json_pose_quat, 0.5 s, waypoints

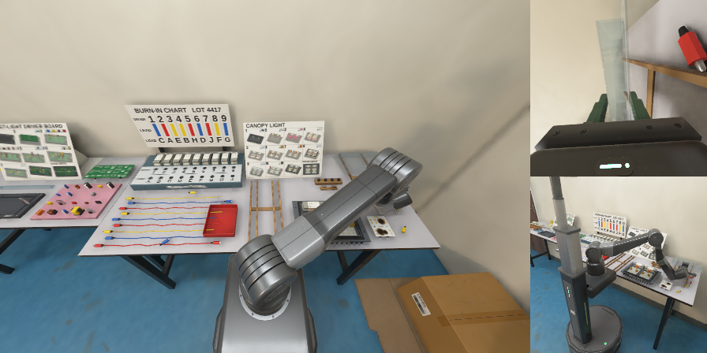R 601 -571 66, 98 2 -18, -18 -1 -98, 40. Base. Head 0 45. Camera -87 -4 709, 71 0 -71, 0 -100 0
{"arm": {"position": [0.601, -0.571, 0.066], "rotation": [0.457, -0.548, 0.536, -0.450], "gripper": 0.040}, "base": [0.000, 0.000, 0.000], "head": [-0.001, 0.784]}

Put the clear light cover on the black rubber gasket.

{"arm": {"position": [0.504, -0.556, 0.152], "rotation": [0.457, -0.548, 0.538, -0.448], "gripper": 0.030}}
